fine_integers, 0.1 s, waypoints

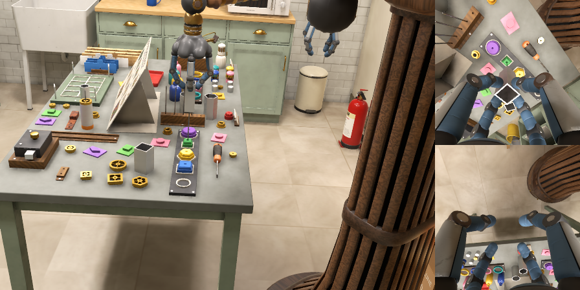R 525 -302 308, 0 0 -100, 0 100 0, 69, tips 0 -45 179, 44 0 179, 0 44 179, -44 0 179. L 573 305 258, 0 0 -100, -62 -78 0, 29, tips 0 24 178, 25 0 178, 0 -24 178, -24 0 177. Base. Camera -679 1238 872, 67 -57 -48, -62 -78 6
52491,-30200,30771,2,-31404,-9,6922,0,-4452,17924,4438,3,17881,-1,4430,17875,-4431,2,17876,57261,30451,25779,-29675,10310,76,2918,0,2432,17784,2477,-26,17819,17,-2446,17808,-2420,26,17748,0,0,0

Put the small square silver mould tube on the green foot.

52488,-30209,30752,1,-31411,5,6897,0,-4449,17929,4448,2,17907,-1,4496,17905,-4496,2,17906,57320,30509,18807,-30004,9423,-43,1484,0,1220,17155,641,32,16876,101,-611,16865,-802,30,16914,2,2,-1
